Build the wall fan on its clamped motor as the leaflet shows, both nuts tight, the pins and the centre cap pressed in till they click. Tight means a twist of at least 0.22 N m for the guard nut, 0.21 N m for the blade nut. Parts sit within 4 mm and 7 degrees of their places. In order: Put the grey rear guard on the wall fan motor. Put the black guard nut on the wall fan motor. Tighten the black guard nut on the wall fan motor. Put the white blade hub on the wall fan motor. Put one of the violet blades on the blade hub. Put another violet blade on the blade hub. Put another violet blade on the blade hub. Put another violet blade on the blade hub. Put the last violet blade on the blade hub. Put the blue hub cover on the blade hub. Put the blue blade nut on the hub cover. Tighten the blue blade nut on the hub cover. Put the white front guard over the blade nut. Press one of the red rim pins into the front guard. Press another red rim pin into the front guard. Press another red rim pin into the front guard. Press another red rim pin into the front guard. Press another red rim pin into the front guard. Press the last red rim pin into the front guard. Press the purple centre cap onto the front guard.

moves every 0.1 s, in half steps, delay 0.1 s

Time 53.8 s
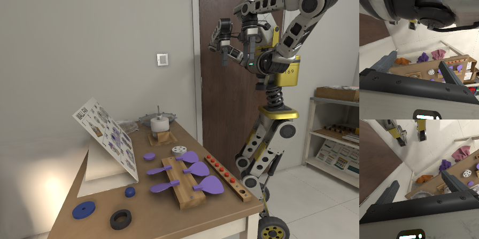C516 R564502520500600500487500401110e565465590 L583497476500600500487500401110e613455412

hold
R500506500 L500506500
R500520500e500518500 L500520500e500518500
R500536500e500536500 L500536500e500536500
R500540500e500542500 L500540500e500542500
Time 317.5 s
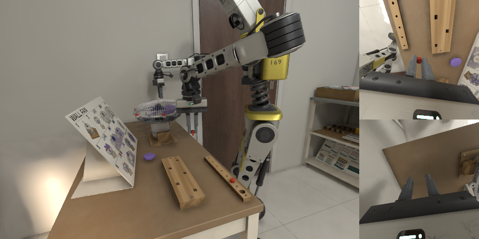C516 R463548553501600500530500404032e534492568 L507561413500600500400500506013e561487365

L452454582500490500500
L455456584500490500500
L458456584501492501500
L459454586501492501500
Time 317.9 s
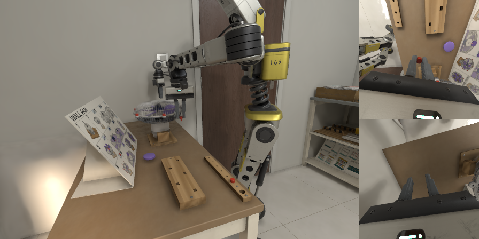C516 R463548553501600500530500404032e534492568 L495549433500600500400500499013e536490374

L458454584500490500500e412490557
Re501498501 L457454586500490500500e418484563
L457456586500492500500e426484565
L458458584500492500500e431484575
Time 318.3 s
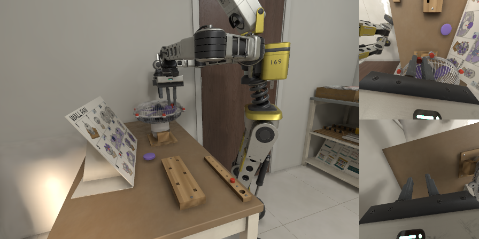C516 R463548553501600500530500404032e534492568 L487540450500600500400500492013e522488384

L457468589501492501500
L455480593501490501500
L454490594500490500500
L454498594500492500500
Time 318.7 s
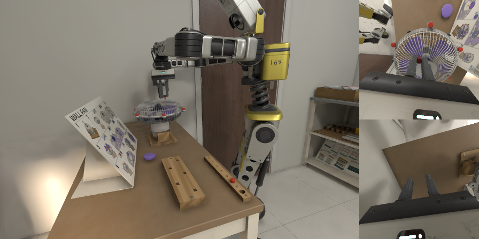C516 R463548553501600500530500404032e534492568 L476533473500600499401500484013e504485407

L454502594501492501500
L452502593500490503500
L452504593500490503500e480494602
L452510593501492501500e488494605
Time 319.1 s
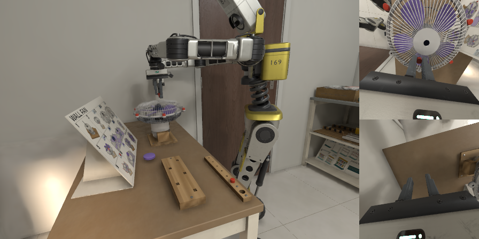C516 R463548553500600500530500404032e534492568 L466534494500600499403500477013e498484430

L455524587501492501500
L459540577500492503500
L473552549500494503500
L488552519501496501500
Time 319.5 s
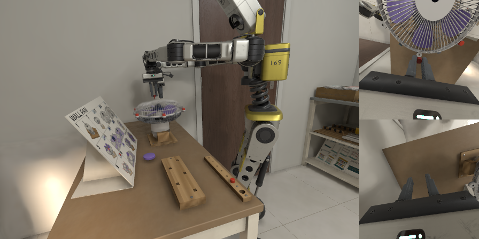C516 R463548553501600500530500404032e534492568 L459540510500600499404500472013e498486448

L496534502501498501500
hold
L499500499
hold
L499502499
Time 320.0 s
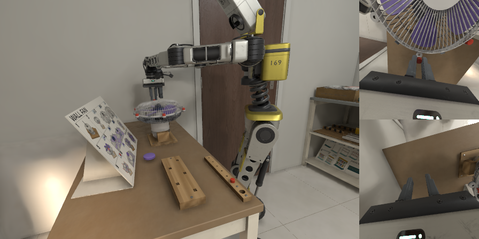C516 R463548553500600500530500404032e534492568 L458545511500600500404500471013e498489451

L500512500
L500524500
L499526499
L499524499
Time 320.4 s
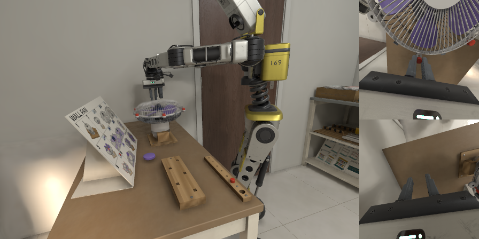C516 R463548553501600500530500404032e534492568 L458548511500600500404500471013e498491451

L500522500
L497526500
L497520500
hold
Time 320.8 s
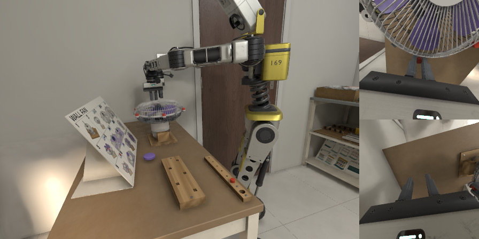C516 R464548553500600500530500404032e534492568 L458551511500600500404500471013e498493451

L499506499
L499498499
hold
hold
